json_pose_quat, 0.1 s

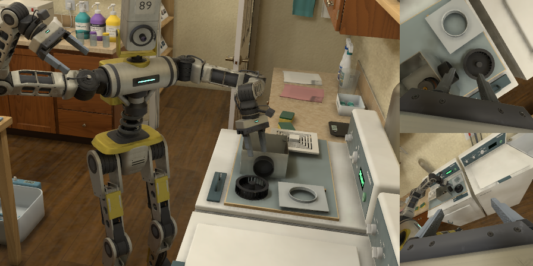R 296 -359 480, 58 59 -56, 58 -78 -23, 110. L 551 185 145, 36 3 -93, -2 -100 -4, 51. Base. Camera 1615 -921 896, -71 57 -42, 60 80 5
{"right": {"position": [0.296, -0.359, 0.480], "rotation": [0.241, -0.855, -0.224, -0.401], "gripper": 0.110}, "left": {"position": [0.551, 0.185, 0.145], "rotation": [0.018, -0.983, 0.016, -0.182], "gripper": 0.051}, "base": [0.000, 0.000, 0.000]}

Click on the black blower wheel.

{"left": {"position": [0.568, 0.156, 0.122], "rotation": [0.023, -0.972, -0.051, -0.227]}}
